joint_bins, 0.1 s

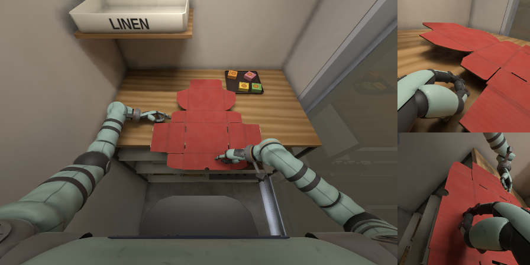R joints 9 43 -30 122 75 -68 -8, 331 -129 810, 3 10 -99, 37 92 11, 0, tips 27 66 79, 24 92 102, 5 34 54. L joints 41 22 2 45 113 -101 1, 523 187 820, -46 -65 -60, -82 58 0, 0, tips 28 -66 79, 24 -92 102, 4 -34 54. Torso joints 274. Base. Head 0 52. Camera 114 0 1388, 54 0 -84, 0 -100 0

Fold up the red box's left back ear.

128 128 128 128 128 128 128 0 128 128 128 128 128 128 128 128 128 127 125 127 131 125 131 129 0 128 128 128 128 128 128 128 128 128 128 128 128 128 128 128
